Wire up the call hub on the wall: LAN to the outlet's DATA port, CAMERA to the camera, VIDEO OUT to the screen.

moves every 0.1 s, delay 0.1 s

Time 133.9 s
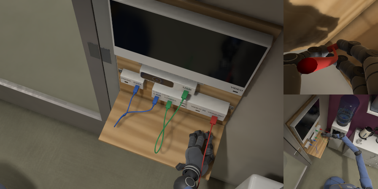C565 R561839361541546579450439562003t500485676i515520678m485500674e486851207

R468479499t500517492i500480492m500494497
R472474497t500519491i500478491m500493496
R477472496t500520490
R484474496i500477491m500493497
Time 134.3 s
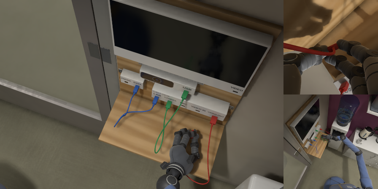C565 R548829360541546579450439561000t500486676i515520678m485497673e487847205

R490481497t500520491m500494497
R496489499t500517492i500478491m500496498
Rt500512496i500482494m500500499
Rt500507498i500486496m500503502
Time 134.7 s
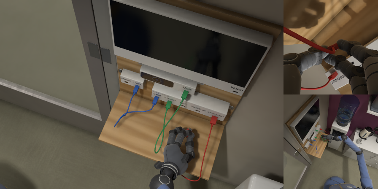C565 R545823358541546579450439562000t500486675i515520678m485497673e487844205

Ri500486495
Rt500508497m500502501
hold
hold
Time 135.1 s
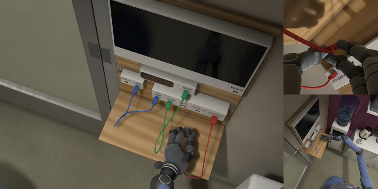C565 R545823358541546579450439561003t500485677i515520678m485500675e487844205

hold
hold
hold
hold
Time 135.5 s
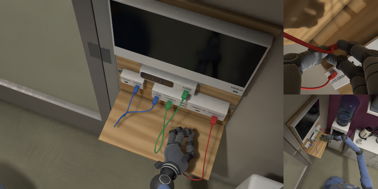C565 R545823358541546579450439561003t500485677i515520678m485500675e487844205

hold
hold
hold
hold
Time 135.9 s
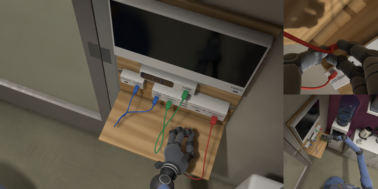C565 R545823358541546579450439561003t500485677i515520678m485500675e487844205

R499497501
R500490500500499499500
R501479499
R503465497500498499500
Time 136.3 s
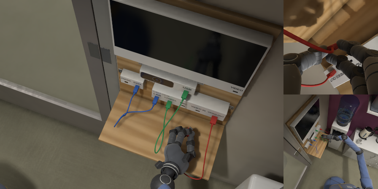C565 R545821358540546579449439561003t500485677i515520678m485500675e488843205

R505455496500497499500
R507451496499497498500
R509450496499496497500
R512451496500495497500
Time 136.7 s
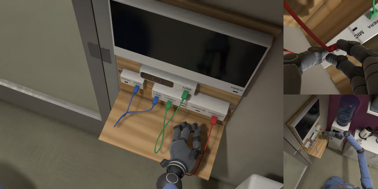C565 R549799356538545581444441558003t500485677i515520678m485500675e490827207

R515452496500493496500
R519454497500491495500
R522455498501490494500
R524457500501490493500
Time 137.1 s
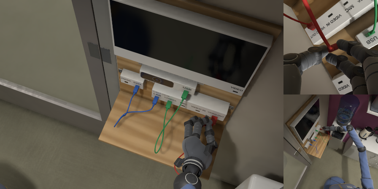C565 R557780354530542586433445550003t500485677i515520678m485500675e491812210

R526458503500491493500
R528460508500492494500
R528464512500493495500t500511495i500485494m500498499
R522474511500495496500t500513494i500483494m500496499
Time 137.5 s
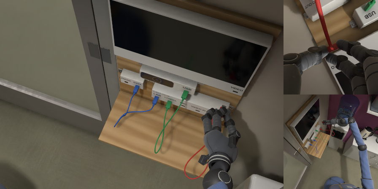C565 R567765356522540589424450541003t500485677i515520678m485500675e490798217

R513483508501497497500t500516493i500481493m500495498
R506492504t500517492i500479492m500494497
Rt500512495i500483494m500499499
R499499501t500508497i500487495m500502501
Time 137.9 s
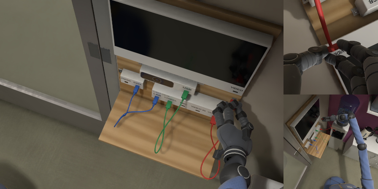C565 R573759359519539590420452537001t500485676i515520678m485498674e488787225

hold
hold
hold
hold
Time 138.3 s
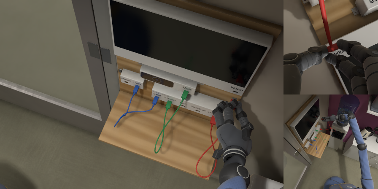C565 R573759359520539590421452538002t500485677i515520678m485500675e488787224

R498500501
hold
hold
hold
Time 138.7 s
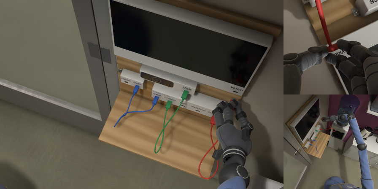C565 R573759359520539590421452538002t500485677i515520678m485500675e488788224

hold
hold
hold
hold
R499497508495500498500
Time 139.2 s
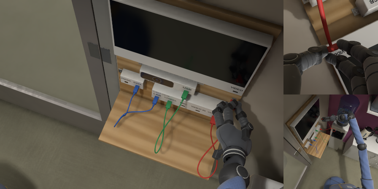C565 R573759359520539590421452538002t500485677i515520678m485500675e488788224

R499495514492500497500
R497494516494500497500t500510496i500486495
R500498510497501499500t500508496
R502499506i500487495
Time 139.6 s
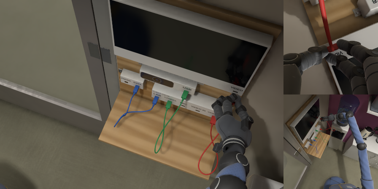C565 R573758363521545587419458541002t500485676i515520678m485500675e486780230

R502499506
R500499507
R499499506
R499499505t500510496i500486495m500500499
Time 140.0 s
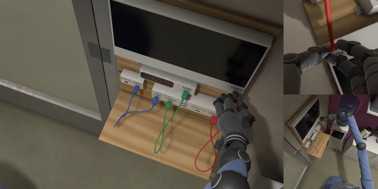C565 R574758365521545587419458542003t500485676i515520678m485500675e485778233

Rt500512496i500485495m500498499
Rt500514494i500483494m500496498
Rt500516493i500481493m500495498
R499499504t500520491i500478491m500493496
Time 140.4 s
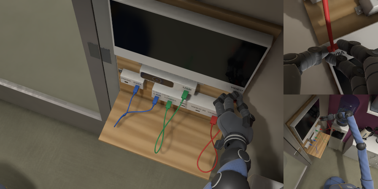C565 R574758365521545587420458542001t500485676i515520678m485498674e485777234

R498499501i500477491m500493496
R496499498t500520491
R496499498
Rt500515494i500480493m500497499
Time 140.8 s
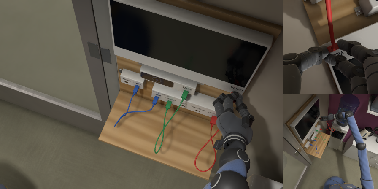C565 R574758365521545587419458542000t500486676i515520678m485497673e486778232

Rt500509497i500484495m500502501
Rt500507497i500486495m500503501
Rt500507497
hold
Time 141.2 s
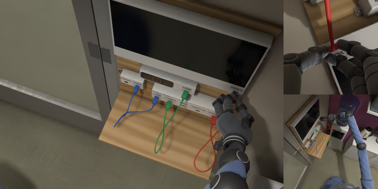C565 R574758364521545587419458542002t500485676i515520678m485500674e486778232

R499499500
hold
hold
hold
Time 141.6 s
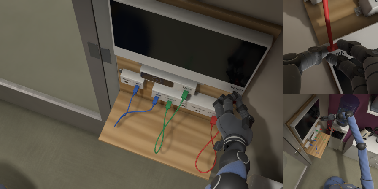C565 R574758364521545587419458542003t500485676i515520678m485500674e486778232

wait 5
R499499502497500500500
R499498502495501501500
R498497504t500510496i500486495m500499500
R498498505t500508496m500500501
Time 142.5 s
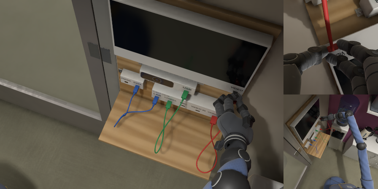C565 R574758364521549585420459544003t500485676i515520678m485500674e484774235

R501500505
R501500505t500508497
R499499504t500510496m500499499
Rt500512495i500484494m500497498
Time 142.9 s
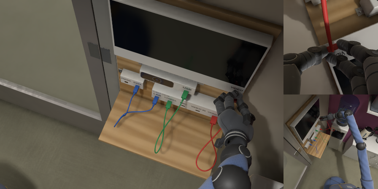C565 R574758366521549585420459544003t500484676i515519678m485500675e484773237

Rt500515494i500483494m500496498
R499499503t500517493i500481493m500495497
Rt500519492i500479492m500494497
Rt500520491i500477491m500492496
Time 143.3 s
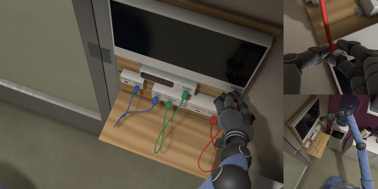C565 R574758366521549585420459544001t500485676i515520678m485498674e483773237

R498500504m500493496
R499501505
R501501510
R502500514
